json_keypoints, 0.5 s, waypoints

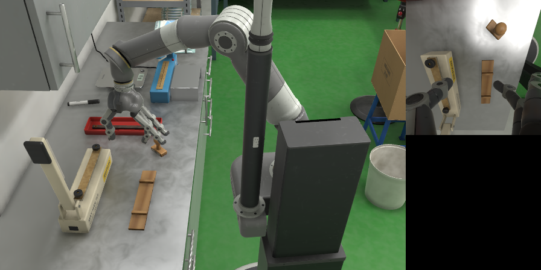R 275 509 1065, -14 5 -99, -23 -97 -1, 89, tips 0 -57 176, 30 121 160, 0 55 178, -30 124 157. Base. Camera -863 333 1980, 77 -5 -63, -8 -100 -2
{"arm": {"points": [291.6, 503.5, 1183.6, 288.0, 561.9, 1065.6, 262.8, 456.3, 1064.1], "thumb": [0.0, -57.0, 175.9], "index": [30.3, 120.9, 160.4], "middle": [0.0, 54.8, 178.2], "ring": [-30.3, 124.0, 157.2]}, "base": [0.0, 0.0, 0.000]}

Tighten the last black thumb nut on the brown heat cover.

{"arm": {"points": [266.8, 428.6, 1203.6, 263.8, 484.7, 1084.3, 247.9, 376.9, 1083.8], "thumb": [0.0, -57.4, 176.1], "index": [30.3, 123.7, 157.5], "middle": [0.0, 54.7, 178.1], "ring": [-30.3, 123.9, 157.3]}}
